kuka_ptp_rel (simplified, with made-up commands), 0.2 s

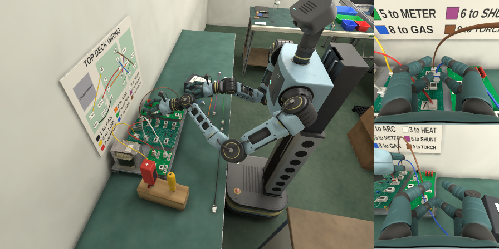R joints 0 -4 -37 122 -43 -59 120, 525 -40 133, 97 2 -26, 3 -100 4, 18, tips 18 -17 131, 19 17 131, -19 2 127, -19 -7 127. L joints 48 25 -53 89 -4 -57 148, 703 129 122, 94 0 -35, 0 -100 -2, 17, tips 19 16 131, 19 -16 130, -19 -11 130, -19 13 131. Torso joints 664. Base. Camera 371 840 822, 13 -67 -73, -98 -18 0

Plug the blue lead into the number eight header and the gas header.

R: GRIP(18.1)
L: PTP_REL {A1 0.16, A2 0.34, A3 -0.03, A4 -0.66, A5 0.34, A6 0.85, A7 -0.03}
L: GRIP(16.9)
